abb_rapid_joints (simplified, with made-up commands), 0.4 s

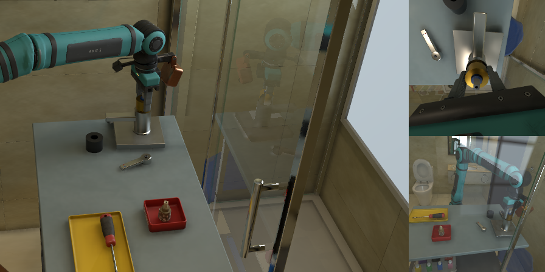R joints -38 9 88 0 83 12, 604 421 972, 0 0 -100, -44 90 0, 45. Base. Camera 644 -1308 2104, 7 81 -58, 99 -2 11
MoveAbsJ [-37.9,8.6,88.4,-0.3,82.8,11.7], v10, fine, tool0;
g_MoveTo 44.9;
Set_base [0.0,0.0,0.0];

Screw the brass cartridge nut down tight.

MoveAbsJ [-37.8,8.7,88.2,-0.2,83.1,70.2], v10, fine, tool0;
g_MoveTo 35.0;
Set_base [-0.2,-0.1,0.0];
